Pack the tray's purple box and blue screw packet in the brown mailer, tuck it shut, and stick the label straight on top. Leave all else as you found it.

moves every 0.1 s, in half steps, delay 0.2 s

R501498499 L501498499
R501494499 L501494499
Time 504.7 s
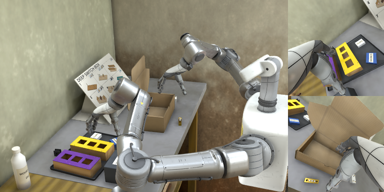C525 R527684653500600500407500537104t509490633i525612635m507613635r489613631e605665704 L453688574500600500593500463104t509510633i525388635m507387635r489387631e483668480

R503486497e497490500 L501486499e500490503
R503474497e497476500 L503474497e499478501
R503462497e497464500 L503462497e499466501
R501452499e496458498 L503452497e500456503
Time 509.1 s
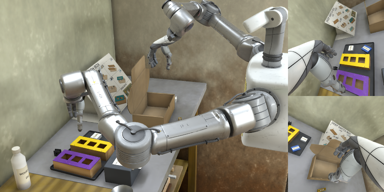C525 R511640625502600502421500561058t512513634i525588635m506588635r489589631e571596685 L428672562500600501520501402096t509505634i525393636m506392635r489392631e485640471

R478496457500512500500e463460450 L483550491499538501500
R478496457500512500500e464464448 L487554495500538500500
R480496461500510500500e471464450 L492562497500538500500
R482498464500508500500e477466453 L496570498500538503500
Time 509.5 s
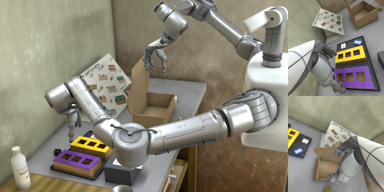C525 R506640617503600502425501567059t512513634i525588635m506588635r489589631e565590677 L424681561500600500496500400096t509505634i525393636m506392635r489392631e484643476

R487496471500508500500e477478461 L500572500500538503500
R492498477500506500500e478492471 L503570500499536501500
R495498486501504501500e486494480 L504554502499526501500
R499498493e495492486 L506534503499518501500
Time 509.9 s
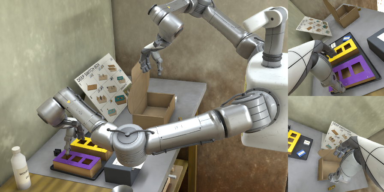C525 R502639609504600502430501572059t512513634i525588635m506588635r489589631e559582666 L422698560500600501465501406096t509505634i525393636m506392635r489392631e482650488

R501496499e499494493 L506512500
hold
L503498500500500500500
R503500500
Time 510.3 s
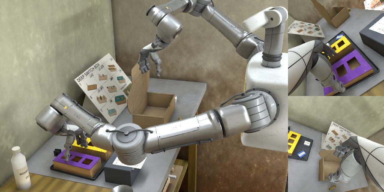C525 R501639608503600503431500572059t512513634i525588635m506588635r489589631e559580664 L423703560500600500458500409096t509505634i525393636m506392635r489392631e482652491

hold
hold
hold
R506496500 L506494500
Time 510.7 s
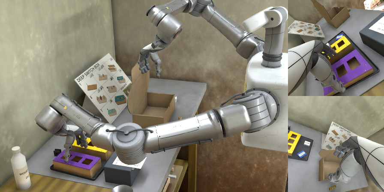C525 R501640608503600503431500572059t512513634i525588635m506588635r489589631e559580664 L422703560500600501458501409096t509505634i525393636m506392635r489392631e482652492

R507496502 L507494499
R507496502
hold
hold
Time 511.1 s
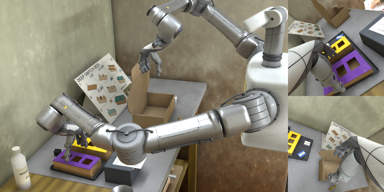C525 R501639608503600503431500572059t512513634i525588635m506588635r489589631e559580664 L423703560500600501458500409096t509505634i525393636m506392635r489392631e482652492

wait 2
R503500497497502500500
R500504492493504501500
R499510484486506502500
R498514477480510505500e494510503
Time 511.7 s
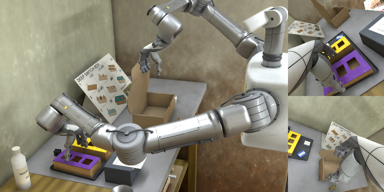C525 R501639608503600502431501572059t512513634i525588635m506588635r489589631e559580664 L423703560500600501458501409096t509505634i525393636m506392635r489392631e482652491

R495516472474514505500e493510501
R492516463469518505500e490514501
R491520456463522505500e489520503
R491522450457526505500e489522505
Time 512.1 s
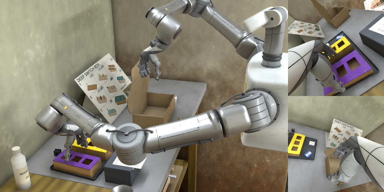C525 R500642603500599489436509576059t512513634i525588635m506588635r489589631e558582664 L423703560500600501458500409096t509505634i525393636m506392635r489392631e482652491

R491520445450530503500e487526507
R490516440446536502500e487528507 L504496502
R489514436442544497500e486532508
R486510433435550493500e484534507
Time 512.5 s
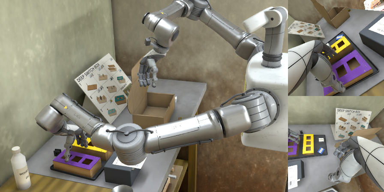C525 R497646591493592461450531581059t512513634i525588635m506588635r489590631e556585665 L423702560500600501458501409096t509505634i525393636m506392635r489392631e482652491

R485506432431554488500e484536507
R482500432428560483500e484538507
R479496434426566477500e483542508
R475492441423572468500e483544508
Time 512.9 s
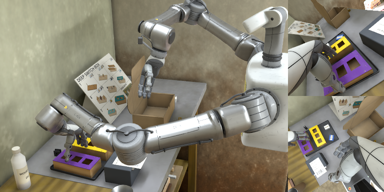C525 R493648576477568430480567571059t512513634i525588635m506588635r489590631e553591666 L423702560500600501458500409096t509505634i525393636m506392635r489392631e482652491

R472488447420576460500e484548510
R467484454416578453500e484552510
R463482461415578446500e486554511
R460482469414580439500e486554508
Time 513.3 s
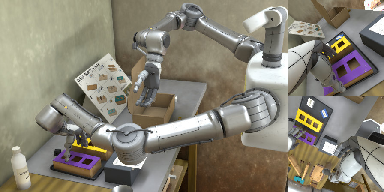C525 R486646562448534422525594525059t512513634i525588635m506588635r489590631e550598666 L423702560500600501458500409096t509505634i525393636m506392635r489392631e482652491

R455484473411580430500e486552505
R454488475407580420500e483550500
R450496473402582409500e479548492
R443506475396586400500e475542482
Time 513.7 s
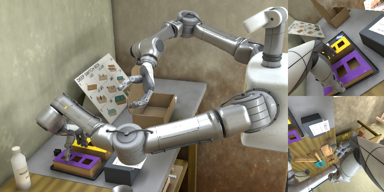C525 R476642556420522445554565447059t512513634i525588635m506588635r489590631e547606667 L423703560500600501458500409096t509505634i525393636m506392635r489392631e482652491

R431516480401588399500
R424520490410586409500
R421512501430580429500e471496453
R420504512450574448500e476484451
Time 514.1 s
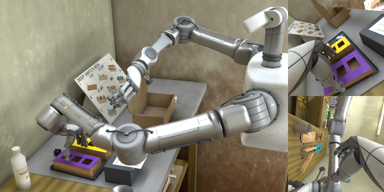C525 R463644552420553471519477405059t512513634i525588635m506588635r489590631e542611662 L423702560500600501458500409096t509505634i525393636m506392635r489392631e482652491

R427500522468568461500e480464444
R437504532480566467500e484454440
R448510544488566470500e487454440
R461518551494568470500e490454438
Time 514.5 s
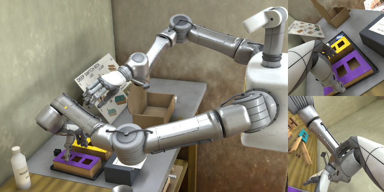C525 R446648554437576484454447428059t512513634i525588635m506588635r489590631e538605652 L423702560500600501458501409096t509505634i525393636m506392635r489392631e482652491

R475516557501566472500e493454435
R489504555510560476500e496454432
R500486547517554481500e497454428
R515472539519552479500e499458426
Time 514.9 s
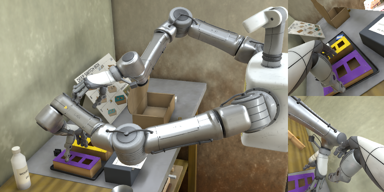C525 R437652566456589508414461467059t512513634i525588635m506588635r489590631e536593637 L423703560500600501458501409096t509505634i525393636m506392635r489392631e482652491

R530474537510558476500e497472436
R540492548494570476500
R544516560478580480500
R542530565472582485500
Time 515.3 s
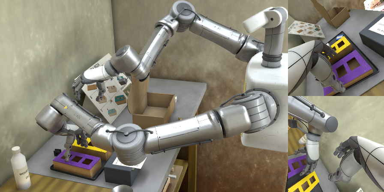C525 R440649575475593527403475496059t512513634i525588635m506588635r489590631e537587628 L423702560500600501458501409096t509505634i525393636m506392635r489392631e482652491

R540532562475576491500
R537530553480566494500e487530510
R534526545486558497500e488530511
R530522537489552497500e490528507
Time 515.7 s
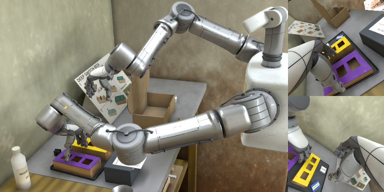C525 R450656588500599515418492557059t512513634i525588635m506588635r489590631e535590629 L423703560500600501458500409096t509505634i525393636m506392635r489392631e482652491

R528518532492544497500
R525514526494534497500
R521510522496526498500
R515506516499520499500
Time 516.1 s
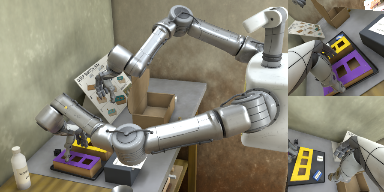C525 R455660595505600505443498582059t512513634i525588635m506588635r489590631e534593631 L423702560500600501458501409096t509505634i525393636m506392635r489392631e482652491

R511504509500514500500
R507500504
hold
hold
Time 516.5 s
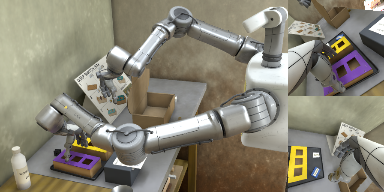C525 R458662597506600503454500589059t512513634i525588635m506588635r489590631e534594631 L423702560500600501458501409096t509505634i525393636m506392635r489392631e482652491

R504500502 Li500499500
R503512503 L507498502t500502500i500498500m500498500r500498500
R501530504 L507498502499500501500
R501558507499500501500 L507498502
R500580508497500503500
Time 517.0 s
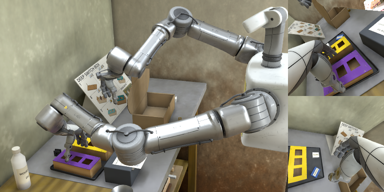C525 R458664598506600504454500589059t512513634i525588635m506588635r489590631e533595632 L423702560500600501458500409099t509507634i525391636m507391635r489391631e482652491

R501594510
R501600510498500504500
R501602510497500506500
R500600511e486564502
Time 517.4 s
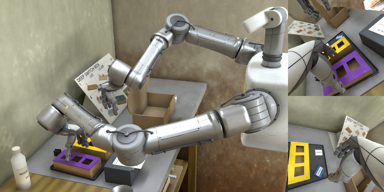C525 R457678599505600502454500589059t512513634i525588635m506588635r489590631e531603634 L423703560499600500458500409100t509507634i525391636m507391635r489390631e482652491

R500596511497502503500e486564497
R500588508498502504500e489564497
R501568507498500504500e493550498
R501544504
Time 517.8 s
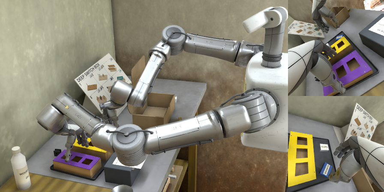C525 R456700601503600501454500589059t512513634i525588635m506588635r489590631e528616635 L424702560499600500458500409100t509507634i525391636m507391635r489390631e482652491

R503518503
R504504502
hold
hold
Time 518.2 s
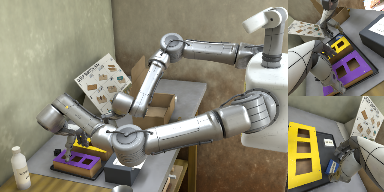C525 R456711602501600500454500589059t512513634i525588635m506588635r489590631e527623635 L423703560500600500458500409100t509507634i525391636m507391635r489390631e482652491

hold
hold
R503496503
hold
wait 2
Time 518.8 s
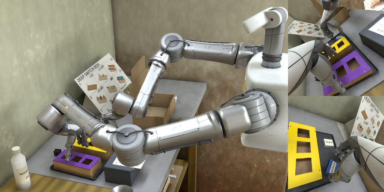C525 R456710602501600500454500589059t512513634i525588635m506588635r489590631e528623635 L424703560500600500458500409100t509507634i525391636m507391635r489390631e482652491

R503506500501502499500 L503510500
R503516500502504496500 L503526500499498499500
R503528500502504496500 L504542499
R501534501502504496500 L504548502500500500500
R503530503 L504540502
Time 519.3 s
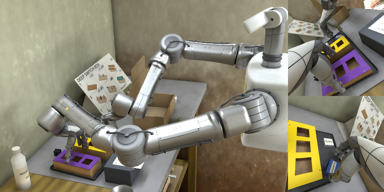C525 R456712602503600501456500590059t512513634i525588635m506588635r489590631e527624634 L423705560500600500458500409100t509507634i525391636m507391635r489390631e483653491

R504520502 L504526502
L506510500
hold
hold
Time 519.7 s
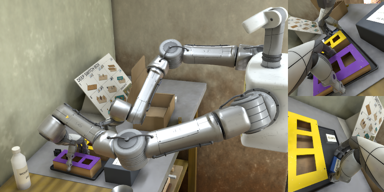C525 R456718602505600502457501590059t512513634i525588635m506588635r489590631e526629632 L423714560500600500458500409100t509507634i525391636m507391635r489390631e483658493

hold
Rt500502500i500498500m500498500r500498500 Lt500498500i500501500m500502500r500502500
Rt501505500i500495500m500495500r500495500 Lt501495500i500504500m500505500r500505500
Rm500495500r500495500 Lt501495500i500504500m500505500r500505500
Rt501504500i500495500m500495500r500495500 Lt501495500i500503500m500505500r500505500
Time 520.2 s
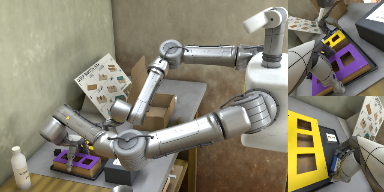C525 R456719602505600502457501590058t512513634i525588635m506588635r489589631e526629632 L424714560500600500458500409099t509507634i525391636m507391635r489390631e483658493

Rt501504500i500495500m500495500r500495500 Lt501495500i500503500m500505500r500505500
Rt500499500i500495500m500498500r500495500 Lt501495500i500503500m500505500r500505500
Ri500495500m500501500r500495500 Lt501495500i500503500m500505500r500505500
Rt500506499i500498499m500498499r500499500 Lt500498500i500503499m500505500r500505500
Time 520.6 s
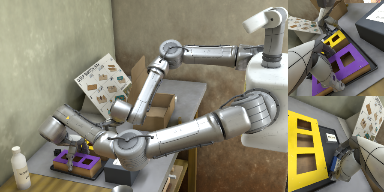C525 R456719602505600502457501590047t513517634i525581635m506582636r489582631e526629632 L424714560500600500458500409085t510499634i525397636m506399635r489398631e483658493

Rt501516498i500496499m500496499r500499500 Lt500500501i500503499m500499500r500501500
Rt502524495i499492498m500493498r500498499 Lt500499500i500504500m500499500r500499500
Rt502523496i499490498 Lt500499500i500506500
Rt502522496i499488498m500492499r500496499 Lt500495500i500504500m500502500r500501500
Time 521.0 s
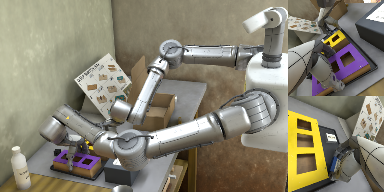C525 R456719602505600502457501590045t513518634i525580635m506581635r489581632e526629632 L424714560500600500458500409082t510499634i525401635m506400635r489401631e483658493

Rt501521496r500497499 Lt500486501i500508501m500505500r500502500
Rt501521496 Lt501477501i499511501m500507500r500503500
Rt501522496m500493498 Lt501476500i499513501r500504500
Rt501522496r500497500 Lt501477500i499514500m500507500
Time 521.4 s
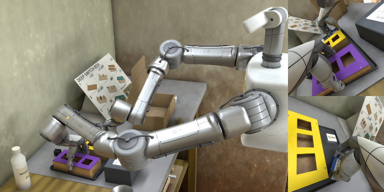C525 R456719602505600502457501590044t513519634i525579635m506580636r489581631e526629632 L424714560500600500458500409080t511499634i525402635m506401635r489401631e483658493

R503500503t501522496 Lt501477499
Rt501522496 Lt501477499
Rt501522496 Lt501477499
R503498500t501522496 Lt501477499
Rt501522495 Lt501477500
Rt501522495 Lt501477500
R504496502t501522496 L504494502t501477500
R504482502t501522496 L503482500t501477499m500506499
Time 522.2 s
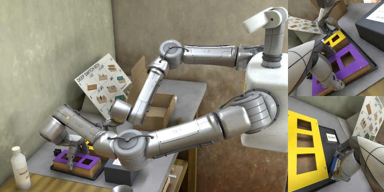C525 R456719602505600502457501590044t513519634i525579635m507580635r489581631e526629632 L424714560500600500458500409079t511497634i525403636m506402636r489402631e483658493

R506462500t501522496 L504462502t501477499
R513434496501494501500t501522496e507454510 L507432502500494500500t501477499
R527414491501486501500t501522495e511434517 L511408500501486501500t501477500r500504500
R547410483503476503500t501522495e518424527 L518406496501476501500t501477500
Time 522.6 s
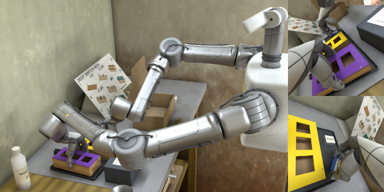C525 R456714602505600502457500590044t513519634i525579635m507580635r489581631e527627633 L424710560500600500459500409079t511498634i525403636m507402635r489402631e483657492

R563418476503466503500t501522496 L523420495503468500500t501477500
R566430476504462502500t501522496 L526436495503462500500t501476500e510482441
R560438482503462500500t501522496 L526448495503462500500t501476500e513482441
R553448489503462500500t501522496 L528458495504462502500t501476500
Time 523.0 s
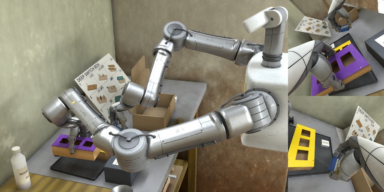C525 R467695597501600505437497578044t513519634i525579635m507580635r489581631e532608641 L427691559499600501480501402079t511498634i525403636m507402635r489402631e484650478

R547456494503462503500t501522495 L531468492504462502500t500477499
R541462500503462503500t501522495 L533476491503462500500t500477499
R537468504504462502500t501522495 L534480489503464500500t500477499
R534474506503462500500t501522496 L534486489503464500500t500477500
